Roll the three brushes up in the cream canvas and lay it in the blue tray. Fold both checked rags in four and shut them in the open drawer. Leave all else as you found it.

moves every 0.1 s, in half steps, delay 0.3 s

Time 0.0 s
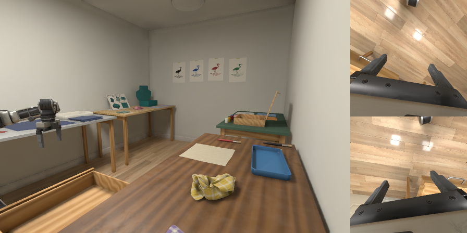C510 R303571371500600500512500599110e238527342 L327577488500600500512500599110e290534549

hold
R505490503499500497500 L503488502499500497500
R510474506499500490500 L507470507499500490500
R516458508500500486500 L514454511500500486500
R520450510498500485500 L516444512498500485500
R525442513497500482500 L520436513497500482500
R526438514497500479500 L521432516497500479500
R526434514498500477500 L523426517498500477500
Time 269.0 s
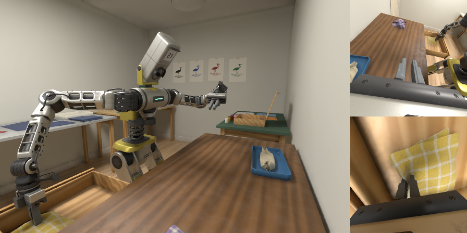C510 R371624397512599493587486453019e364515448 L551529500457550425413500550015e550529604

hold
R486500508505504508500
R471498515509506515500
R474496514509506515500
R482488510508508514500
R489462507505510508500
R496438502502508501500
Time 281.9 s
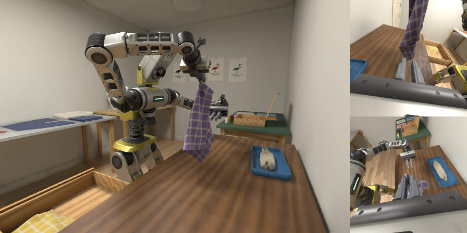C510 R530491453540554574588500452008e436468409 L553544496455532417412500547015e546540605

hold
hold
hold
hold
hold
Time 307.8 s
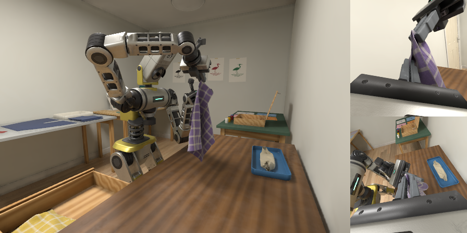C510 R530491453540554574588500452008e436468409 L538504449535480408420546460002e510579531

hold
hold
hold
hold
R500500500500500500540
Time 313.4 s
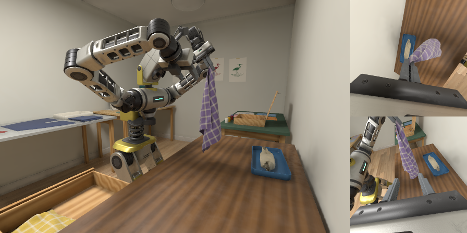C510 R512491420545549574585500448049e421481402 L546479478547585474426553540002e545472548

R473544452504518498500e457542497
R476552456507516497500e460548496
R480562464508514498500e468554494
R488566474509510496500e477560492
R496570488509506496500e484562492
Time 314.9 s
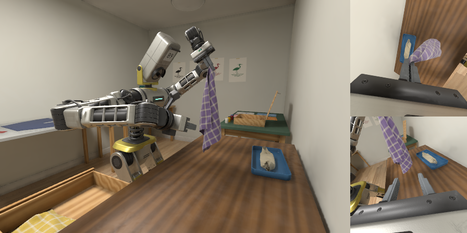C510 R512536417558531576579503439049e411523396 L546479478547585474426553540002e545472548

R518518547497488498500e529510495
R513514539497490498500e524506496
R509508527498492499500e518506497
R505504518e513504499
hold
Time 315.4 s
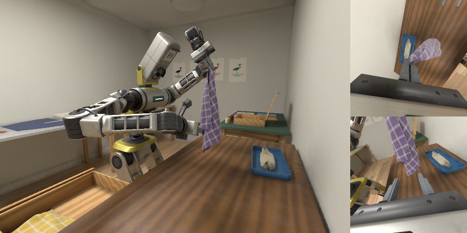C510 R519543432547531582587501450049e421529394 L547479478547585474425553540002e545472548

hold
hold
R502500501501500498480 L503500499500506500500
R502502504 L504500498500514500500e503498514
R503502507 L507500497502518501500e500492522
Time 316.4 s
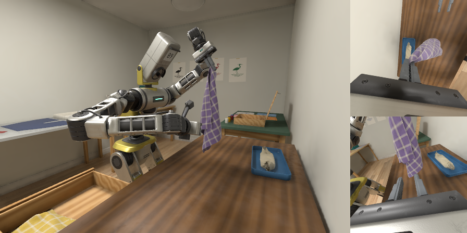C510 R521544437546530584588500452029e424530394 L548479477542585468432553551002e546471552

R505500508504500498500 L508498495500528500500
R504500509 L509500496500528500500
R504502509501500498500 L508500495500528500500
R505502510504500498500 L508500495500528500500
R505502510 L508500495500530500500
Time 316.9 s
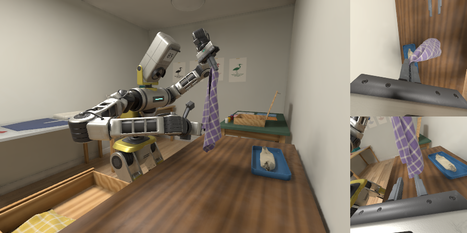C510 R522544439546527585588500452029e425532394 L550479476533585459447553566002e547471557

R505500510503500499500 L508500495500530500500
R504500512503500499500 L507500497500530500500
R504502512504500498500 L507500497500530500500
R505502510 L508500495500530500500
R504500509504500498500 L508500495500530500500
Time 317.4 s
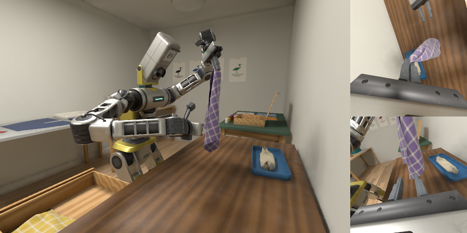C510 R524545442546524585588500452029e426533394 L552479475520585451467553578002e550476558

R504500509 L507500497500528500500
R504500509 L506500499498528499500
R505500510501500498500 L507500497501528498500
R505502510504500498500 L507500497500526500500
R502502508 L505500496500524500500
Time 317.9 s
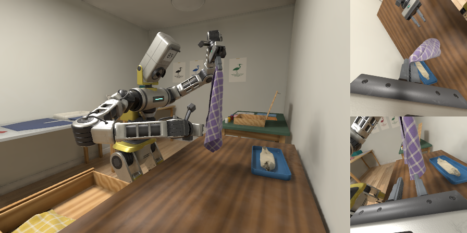C510 R525545445547521586588500452029e427535395 L554479474505585447491553584002e553480557

R503500507503500499500 L507500500500524500500
R505500508 L504500500500522500500
R503502507501500498500 L504500498500520500500
R503500507501500498500 L504500498500518500500
R501500506503500499500 L503500499500516500500
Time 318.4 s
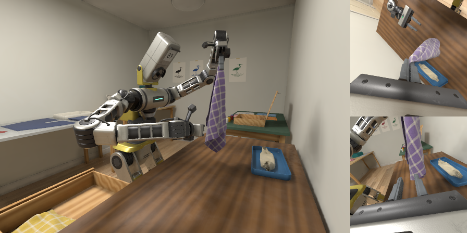C510 R526545448547519586588500452029e428536395 L556479473492585448512553584002e553482554

hold
L500500500
R500500500 L500500500
hold
hold
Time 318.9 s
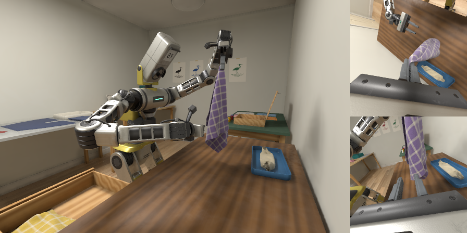C510 R526545449547517587588500452029e429537395 L556479473485585449522553582002e553483551

hold
hold
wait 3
R504498512501506498491 L500500500500502500500
R509498527501512498500
R514498535501516498500
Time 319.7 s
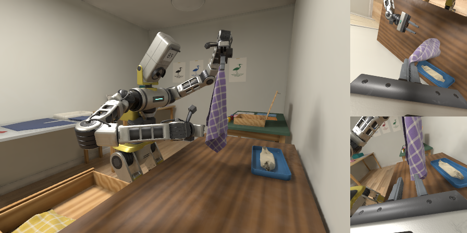C510 R526545449547517587588500452029e429537395 L556479473485585449522553582002e553483551

R514498537503518499500
R514498542503520499500
R515498543501520498500
R515498543502520497500
R513498539504520498500
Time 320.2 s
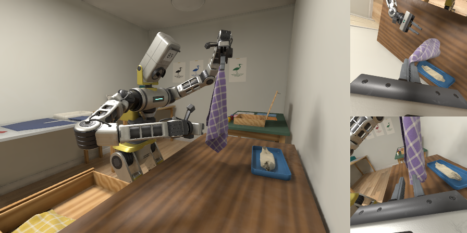C510 R529545456556515581582500443020e428537395 L556479473485585449523553582002e553483551

R512496534503516499500
R509496527501512498500
R505498515501508498500
R501500506
hold
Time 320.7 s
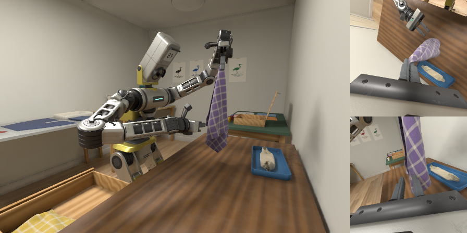C510 R533544467570513570570500429020e431536394 L556479473485585449523553582002e553483551

hold
R503500502
R508502505
R512502508
R514500509
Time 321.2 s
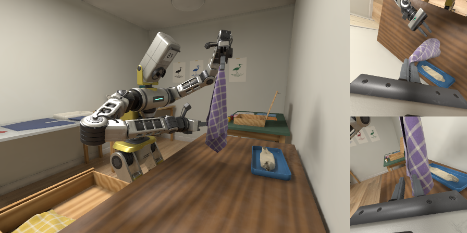C510 R534544469573512567568500427020e433534394 L556479473485585449523553582002e553483551

R512502510
R512504510
R513502513
R510502514
R510502514
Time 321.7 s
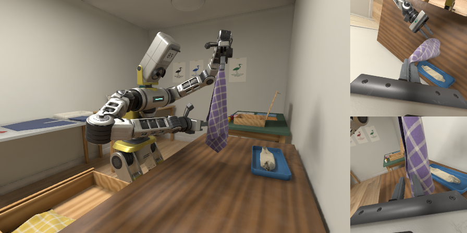C510 R537544472573512567568499427020e437533393 L556479473485585449523553582002e553483551

R509502513
R507502511
R505502510
hold
hold
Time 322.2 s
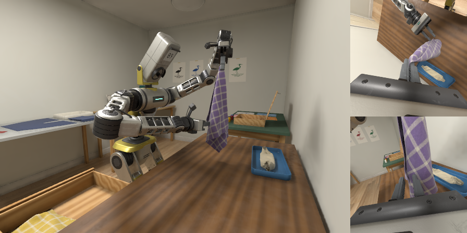C510 R540545475573512567568499427020e444529393 L556479473485585449523553582002e553483551

hold
hold
hold
hold
hold
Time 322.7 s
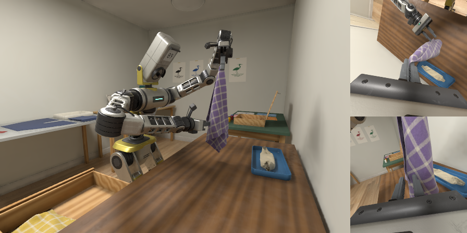C510 R541545476573512567568500427020e446527393 L556479473485585449523553582002e553483551

hold
R504500505
R510500511
R510502514
R510504511
hold
R502500501
hold
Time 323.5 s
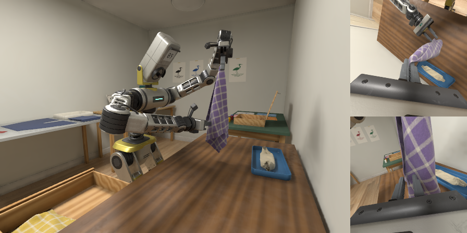C510 R542545479573512567568500427020e450525393 L556479473485585449523553582002e553483551

hold
hold
hold
hold
hold
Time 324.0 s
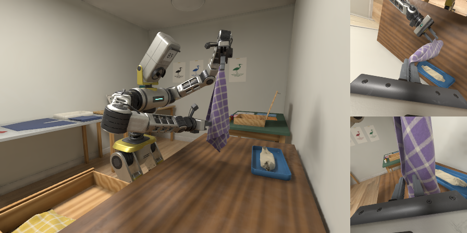C510 R543546479573512567568500427020e451524394 L556479473485585449523553582002e553483551

hold
hold
hold
hold
hold
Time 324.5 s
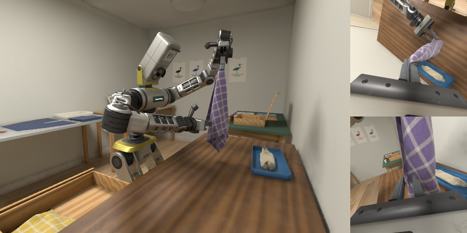C510 R543546479573512567568500427020e451524394 L556479473485585449523553582002e553483551

hold
hold
R500500500500500500479
hold
hold
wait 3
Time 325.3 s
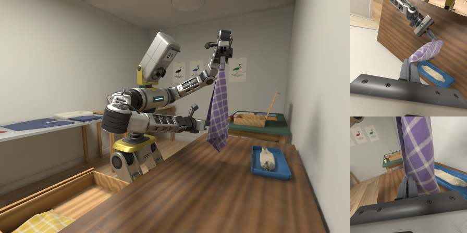C510 R543546479573512567568500427002e451524394 L556479473485585449523553582002e553483551

hold
hold
R499498502
R501498503
hold
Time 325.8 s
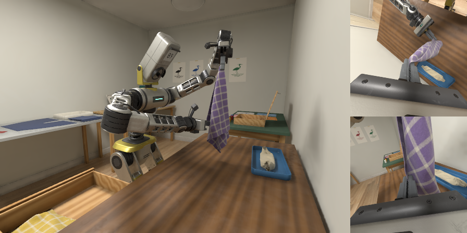C510 R543546479573512567568500427002e451524394 L556479473485585449523553582002e553483551

hold
hold
hold
hold
hold
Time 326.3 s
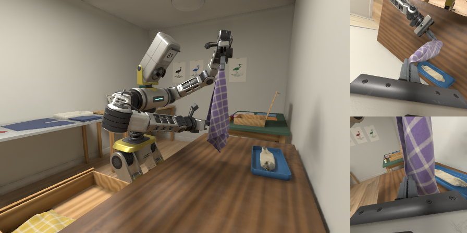C510 R543545479573512567568500427002e452524394 L556479473485585449523553582002e553483551

hold
R490498496493500503500 L497500508502494501500
R481498493489498507500 L495502516503486502500e502494523
R476496489485498509500 L491502522503482502500
R474496488482498510500 L489504524505482503500
R472494485481498512500 L490508527506480506500
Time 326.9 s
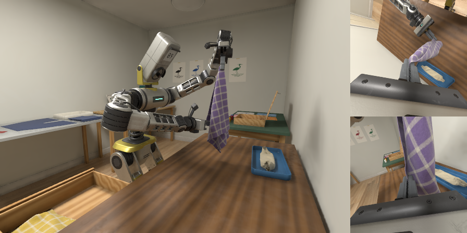C510 R542545479573514567568499427002e452521393 L556479473486585449521553582002e553483552

R470492483481496512500 L489508529506478506500
R469490482478496512500 L490508531506478506500
R466488479478498512500 L489510533506476506500
R464486475477498514500 L490514539506474506500
R462484474477496514500 L488516542506474506500
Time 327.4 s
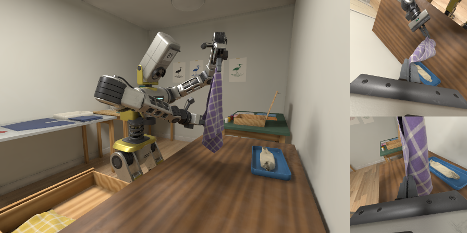C510 R535544475569531565570494429002e447500394 L553481480492587451503549587002e554483559

R461480473475496513500e446450522 L488518545507474507500
R458478469474496514500e442470517 L489522547507472507500
R461474468474496514500e445484512 L487524546507472507500
R462472471474496514500e452494508 L485526545507472507500
R464468475473496516500e462496507 L483530541507472507500
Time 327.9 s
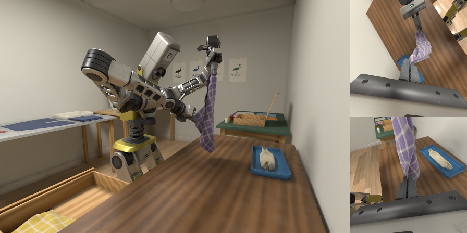C510 R524540469562553558573488433002e435481400 L550485491499589455479544587002e555484569

R467464477473496516500e475498506 L481534540507472507500
R469460478474496514500e482496505 L481538538507472507500
R471460479475496513500e489492507 L479538534507472507500
R473462483475496513500e497488508 L477538533507472507500e486498536
R473464487474498514500e505484510 L476536530506474506500e483490539
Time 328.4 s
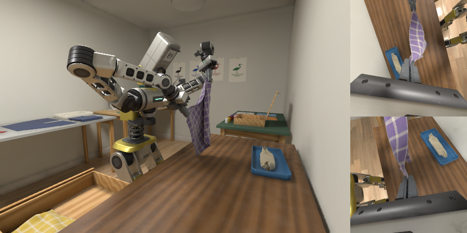C510 R513532461550574544577483439002e423479403 L546493504505592461453536580002e554487581

R473466490477498514500e510482511 L477532525506474506500e486492529
R475470491478496512500e511482509 L477530521506474506500e491496518
R478474491478496512500e516482508 L478528519506476506500e487494517
R480476494480498513500e519484507 L478526519506478506500e485488519
R482476495483498513500e519486507 L479522518506480506500e488490516
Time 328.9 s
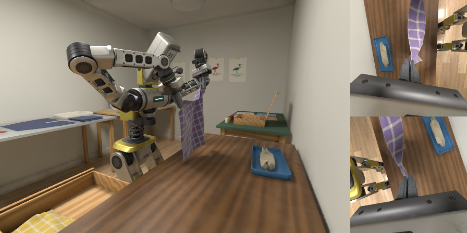C510 R505521456539588526581480445002e422475405 L540503512509595469431529567002e551487590

R483478496484498511500e517488506 L481520514504482505500
R485482498485498509500e517488506 L484518511505484503500
R488486500487498506500e515488507 L486516510505486503500e491490506
R493492500492498505500 L491510506502490501500
hold
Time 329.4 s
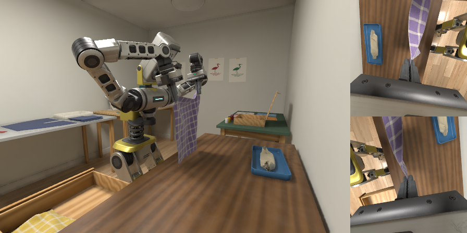C510 R499514455528596509585480451002e427471407 L534510517510596475418522552002e548485594

hold
hold
hold
hold
hold
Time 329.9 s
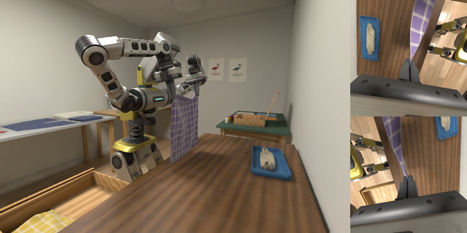C510 R498512455524597504586480453002e429470408 L532512519511597478414520546002e547483595

hold
hold
hold
hold
hold
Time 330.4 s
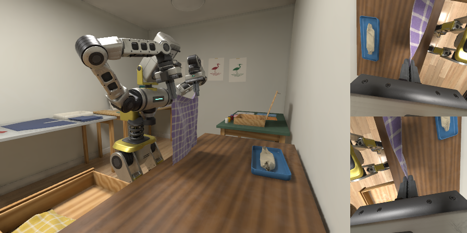C510 R498512455524597504586480453002e429470408 L532512519511597478414520546002e547483595

hold
R506512494498500499500e508510491 L507512497
R512526489495500497500e515520484 L515524495499500497500
R517532487495500497500e519522481 L520530494500500496500
R517532487495500497500e521522482 L521530492499500494500
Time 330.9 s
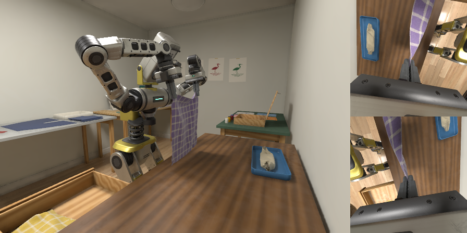C510 R498512455524597504586480453002e429470408 L532512519511597478414520546002e547483595

R521534485496500495500 L523532491500500493500
R524534484496500495500 L526534488500500493500
R528534482496500495500 L531534484499500494500
R533534481496500495500 L534534484499498494500
R536534480496500495500 L538532481497498493500
